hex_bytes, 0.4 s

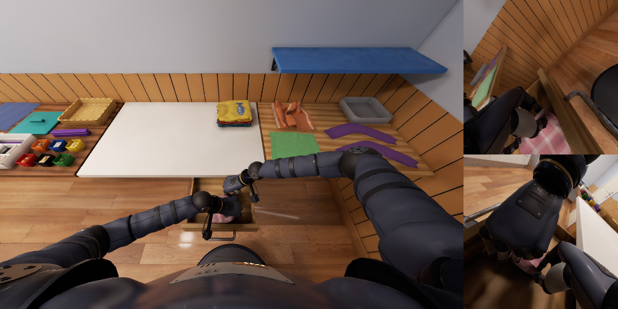R 2 718 290, 4 100 0, -100 4 -3, 0, tips 16 40 123, 16 55 124, 7 45 63, -10 43 56, -22 42 51. L 4 718 199, 0 99 12, -100 0 -2, 0, tips 15 -40 123, 16 -56 124, 6 -45 63, -10 -43 57, -22 -42 51. Base. Head 0 53. Camera 1461, 0 80 60, 100 0 0

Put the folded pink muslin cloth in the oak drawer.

805758892800800800FFF80080080080080080080080080080080080080080080081475B888800800800FF5800800800800800800800800800800800800800800800800800800800800
